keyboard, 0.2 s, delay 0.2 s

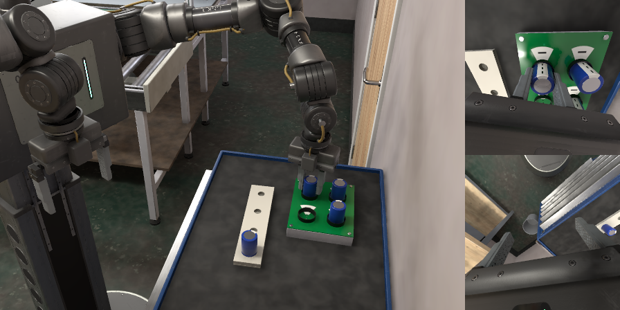R -278 535 663, 0 100 0, 64 0 77, 110. L 187 739 921, 0 100 0, 89 0 -45, 34. Base. Camera 799, 0 57 82, 100 1 0

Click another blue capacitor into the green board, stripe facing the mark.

L> r10 x10
